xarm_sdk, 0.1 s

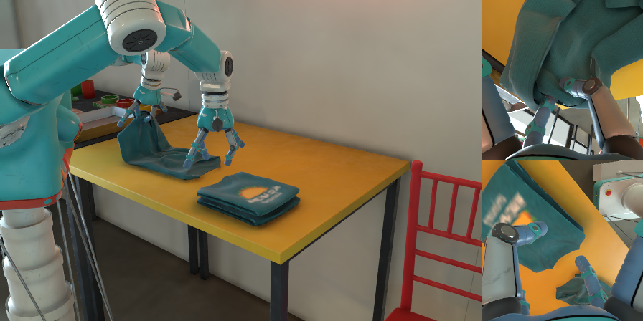R 474 -166 145, 0 1 -100, -61 79 0, 50, tips 0 -32 123, 96 0 108, 0 32 123, -92 0 113. L 323 296 119, -23 28 -93, 61 -70 -36, 2, tips 0 5 122, 97 0 108, 0 -11 122, -94 0 109. Base. Camera 290 -1194 534, 21 91 -36, 97 -23 -1
right.set_servo_cartesian([474.1, -165.7, 145.1, 179.9, 0.4, -142.6])
right.set_gripper_position(337)
right.move_thumb(0.0, -31.8, 123.0)
right.move_index(96.0, 0.0, 108.2)
right.move_middle(0.0, 31.7, 123.4)
right.move_ring(-91.5, 0.0, 112.6)
left.set_servo_cartesian([322.9, 295.9, 119.4, -158.7, -0.4, 40.9])
left.set_gripper_position(13)
left.move_thumb(0.0, 4.9, 122.1)
left.move_index(97.0, 0.0, 107.6)
left.move_middle(0.0, -10.5, 122.4)
left.move_ring(-94.5, 0.0, 109.0)
base.move(0.0, 0.0, 0.0)

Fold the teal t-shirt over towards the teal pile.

right.set_servo_cartesian([474.3, -165.6, 145.2, 179.9, 0.4, -142.6])
right.move_index(96.3, 0.0, 108.0)
right.move_middle(0.0, 31.8, 123.3)
right.move_ring(-95.2, 0.0, 109.1)
left.set_servo_cartesian([336.8, 279.0, 123.3, -156.1, -0.5, 40.9])
left.set_gripper_position(1)
left.move_thumb(0.0, 2.3, 120.3)
left.move_index(96.5, 0.0, 107.9)
left.move_middle(0.0, -6.4, 120.3)
left.move_ring(-96.2, 0.0, 107.8)
